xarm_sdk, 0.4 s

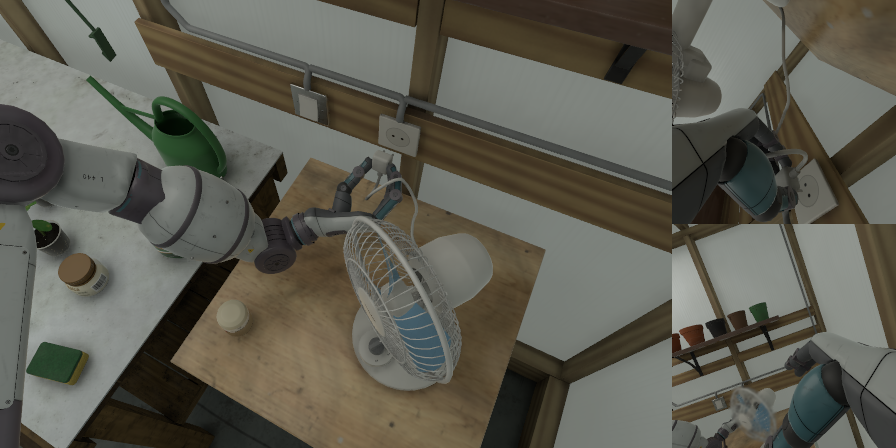R 513 -15 506, -11 86 -49, 90 30 33, 119, tips 21 -14 152, 30 130 154, 6 130 155. L 693 698 200, 70 64 32, -67 74 -3, 29, tips 21 -32 153, 30 -80 155, 6 -82 155. Camera 497 219 895, 10 49 -86, 95 -29 -5
right.set_servo_cartesian([513.3, -15.0, 505.5, 146.3, -53.6, 136.7])
right.set_gripper_position(850)
right.move_thumb(21.3, -13.6, 151.9)
right.move_index(30.0, 129.5, 153.6)
right.move_middle(5.7, 130.2, 154.5)
left.set_servo_cartesian([692.6, 697.8, 200.3, -4.6, 71.2, 37.8])
left.set_gripper_position(207)
left.move_thumb(21.3, -31.8, 153.1)
left.move_index(30.2, -80.4, 155.4)
left.move_middle(5.6, -82.1, 155.0)

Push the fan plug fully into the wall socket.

right.set_servo_cartesian([513.0, -15.3, 505.9, 146.2, -53.5, 136.7])
left.set_servo_cartesian([698.1, 696.6, 208.3, -4.7, 66.0, 35.2])
left.set_gripper_position(102)
left.move_thumb(27.8, -83.0, 130.9)
left.move_index(29.0, -43.3, 139.4)
left.move_middle(6.5, -62.8, 147.5)
